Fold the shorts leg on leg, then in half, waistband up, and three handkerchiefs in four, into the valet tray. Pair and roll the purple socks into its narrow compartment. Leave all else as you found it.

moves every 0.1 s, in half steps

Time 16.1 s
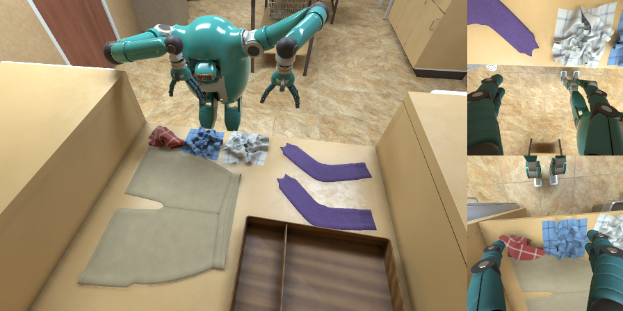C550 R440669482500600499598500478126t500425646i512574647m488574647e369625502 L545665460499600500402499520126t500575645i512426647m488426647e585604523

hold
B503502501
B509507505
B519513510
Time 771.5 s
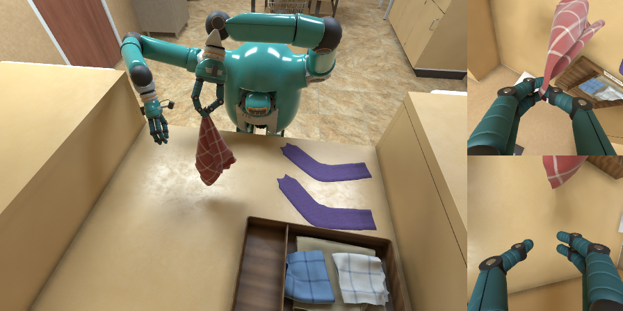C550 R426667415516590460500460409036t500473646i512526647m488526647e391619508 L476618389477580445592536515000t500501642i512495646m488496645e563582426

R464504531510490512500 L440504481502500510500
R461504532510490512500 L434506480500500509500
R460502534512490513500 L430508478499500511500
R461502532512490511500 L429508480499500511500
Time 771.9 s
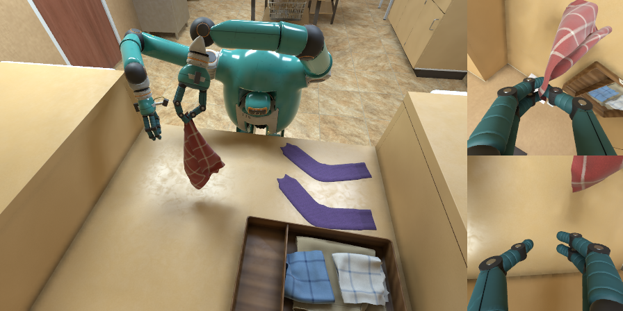C550 R418668422511594468511467406036t500473646i512526647m488526647e392617512 L462619385472579446589542515000t500501642i512495646m488496645e551587426

R464504531511490510500 L429510480501500512500
R467504530510490512500 L432512479501500512500
R470504528512490513500 L437514479501500512500
R473504522512490513500 L442514482499500511500
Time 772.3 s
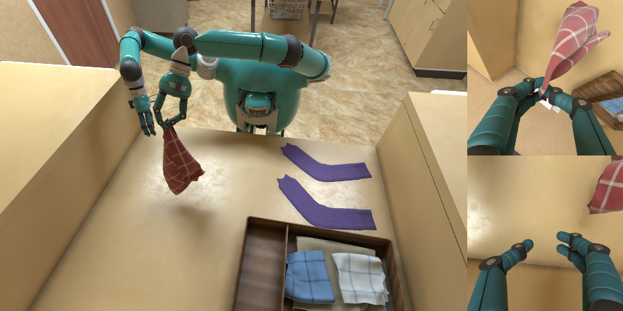C550 R411669428505597476520476405036t500473646i512526647m488526647e392616515 L447622381466577447586549516000t500501642i512495646m488496645e538595429

R478502518511490510500 L452516485499500511500
R484500514511490510500 L462516490500498509500
R491500509510490512500 L476516494500498509500
R496502503509492509500 L487520498501498507500
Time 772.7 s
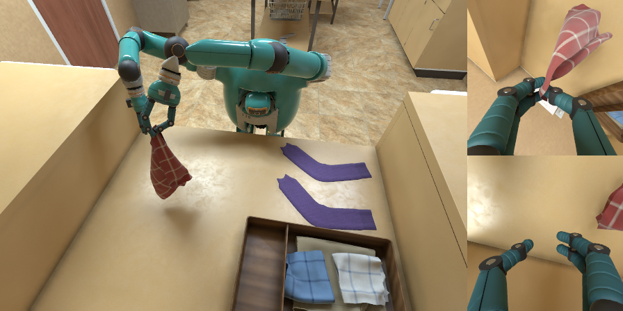C550 R407669432499599484529485405036t500473646i512526647m488526647e392617514 L438625379461575447582554517000t500501642i512495646m488496645e530600432

R500500500504496504500 L499532502503498504500
R500500500 L509546509502496501500
L514552516503494499500
L517554520504494497500
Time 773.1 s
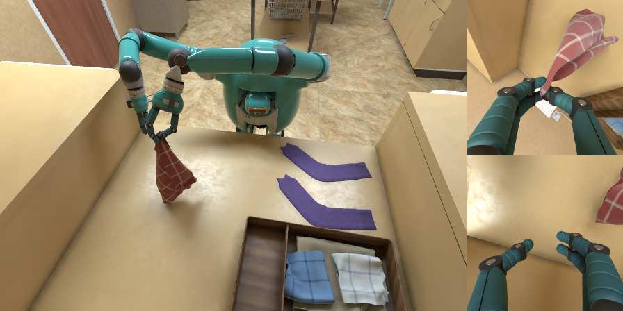C550 R407669432497599486531488406036t500473646i512526647m488526647e392617513 L439633380462575446581555520000t500501642i512495646m488496645e535600427

L517552520505492498500
L517548520505488498500
L517542520507486499500
L519540521507486499500
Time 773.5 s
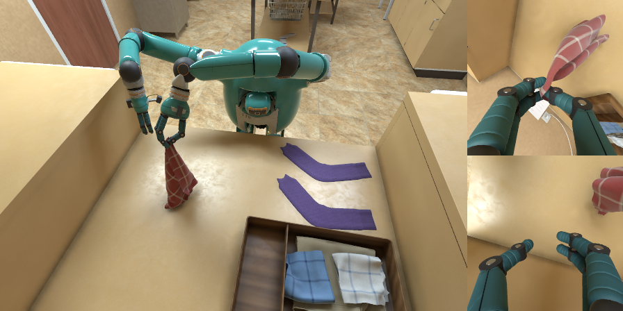C550 R407670432497599486531488406036t500473646i512526647m488526647e392617513 L444645385467578447579553529000t500501642i512495646m488497645e537601425

L520538522507486499500
L521538520507486499500
L523538521507486499500
L523536521507488499500
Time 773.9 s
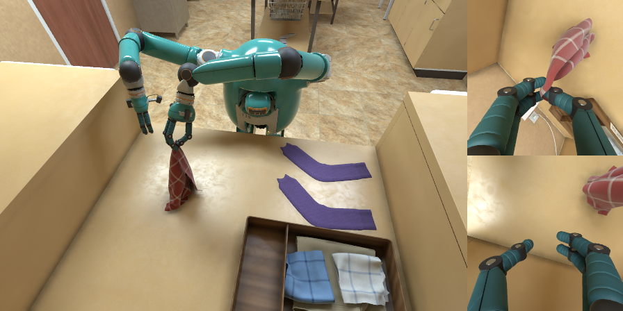C550 R407670432497599486531488406036t500473646i512526647m488526647e392617513 L448653389473581447576551540000t500501642i512495646m488497645e539600424

L522534522507488499500
L524532523507488499500
L525530522507488499500
L526528520505488498500
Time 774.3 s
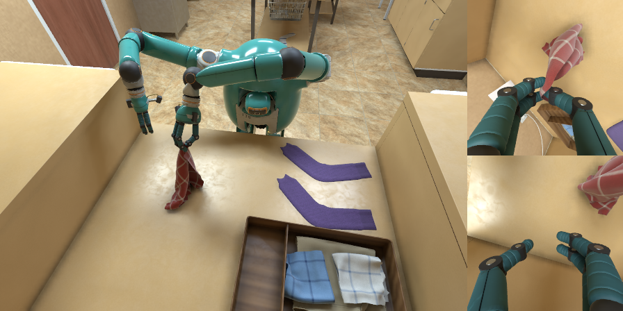C550 R407670432497599486531488406036t500473646i512526647m488526647e392617513 L454660394478583449572549549000t500501642i512495646m488497645e541600422

L525526522505488498500e508492502
L522522522504490500500e508490502
L513514513504494500500
R500504500 L507512504
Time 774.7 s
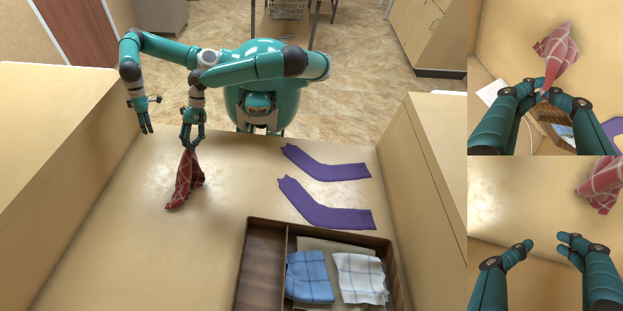C550 R407670432497599486530488406036t500473646i512526647m488526647e392617513 L458665398482585451569547555000t500501642i512495646m488498645e542599422

L500496500500498500500
hold
hold
hold
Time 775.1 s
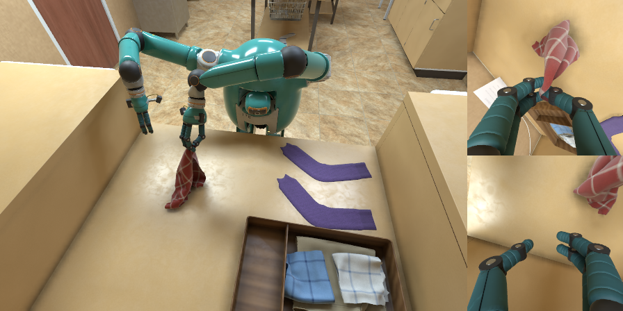C550 R407669432497599486531488406036t500473646i512526647m488526647e392617513 L459665398482585450568547556000t500501642i512495646m488498645e542599422

hold
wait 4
R501500498 L506510510503490504500
R500500496 L512522520504478504500
R501500494 L517528524506472505500
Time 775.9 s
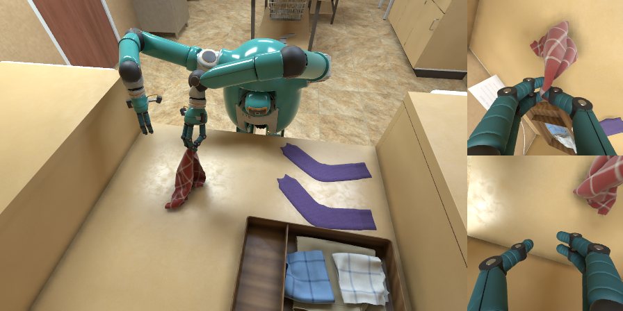C550 R407670432497599486531488406036t500473646i512526647m488526647e392617512 L459666399483585451565547560000t500501642i512495646m488498645e542599423

R501500494 L518530527506472505500
R502500492 L520532528509470505500
R502500492 L520532531509468505500
R502500492 L523534530508468506500
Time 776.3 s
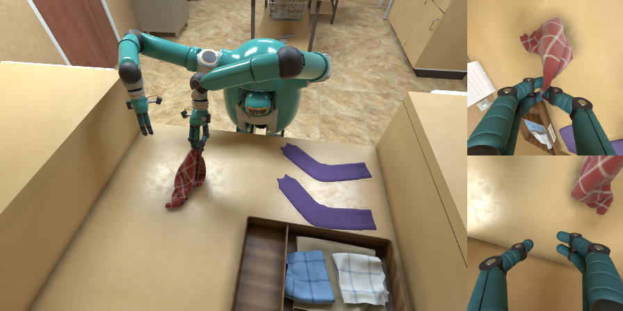C550 R407670430497599486531488406036t500473646i512526647m488526647e391618510 L464674406492588453546545577000t500501642i512495646m488498645e540600423

R503500490 L525534531508468506500
R504500488 L525536531508466506500
R504500488 L525538531509464505500
R504500488 L525538531511464505500
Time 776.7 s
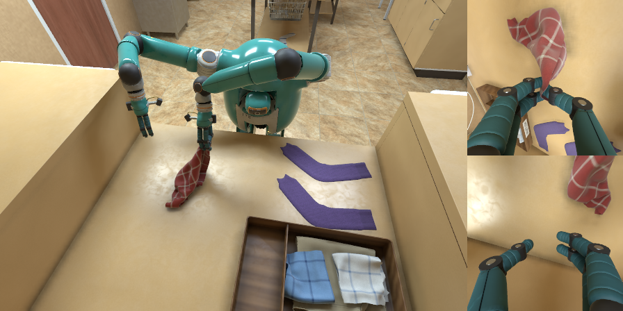C550 R408670428497599486530488406036t500473646i512526647m488526647e391619508 L470681413500590457523542588000t500501642i512495646m488498645e539601423

R505500487 L528536530510464507500e497502501
R505500485 L529536531507464508500e501502498
R505498485 L528538530507464508500e497508496
R505500485 L529542531508464506500e498510495
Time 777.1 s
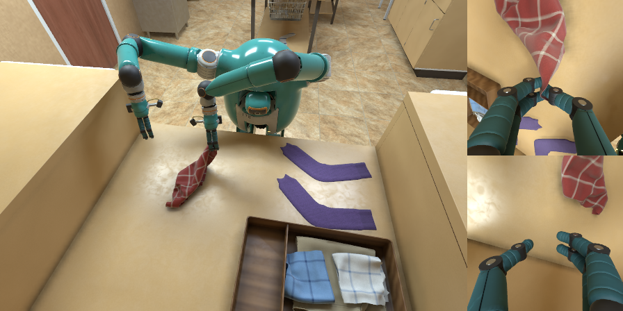C550 R409670425497599486531488406036t500473646i512526647m488526647e390620504 L476690420505593463496537593000t500501642i512495646m488498645e538603423

R505498482 L530536529508464506500
R506500483 L530536529507464508500
R507502481e501498480 L533536528507464508500
R507500481 L536534527508466506500
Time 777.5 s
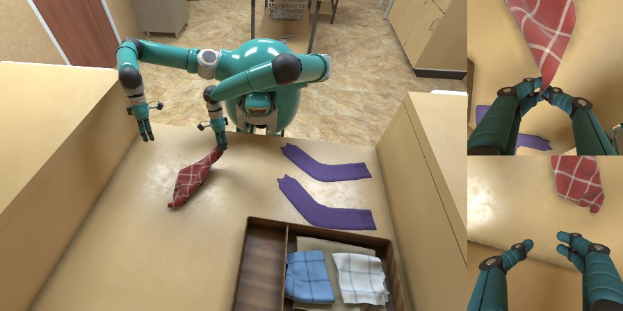C550 R410670421497599486530488406036t500473646i512526647m488526647e390620500 L483697426509595470470532590000t500501642i512495646m488498645e539604422

R510498480 L536532527508468506500
R512502481 L538530526509476505500
R512500481 L541524525507484504500
R510500480 L544522524506488501500
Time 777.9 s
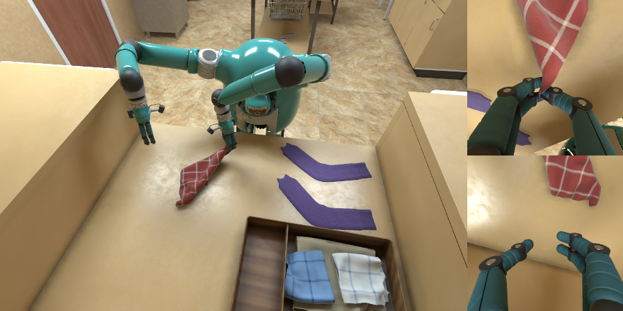C550 R412670417497599486530488406036t500473646i512526647m488526647e390621495 L491704432511597477453525584000t500501642i512495646m488498645e542605419

R512500481 L546522524506490501500t500484491
R512500481 L547520522508492502500
R514500482 L545516518506492501500
R508500488 L528510512i500516492
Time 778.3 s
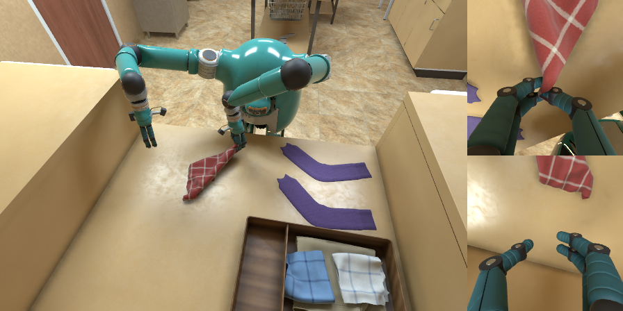C550 R415670413497599486530488406036t500473646i512526647m488526647e391622490 L501708437511598482447521582000t500501642i512494646m488498645e546605416

hold
hold
hold
hold
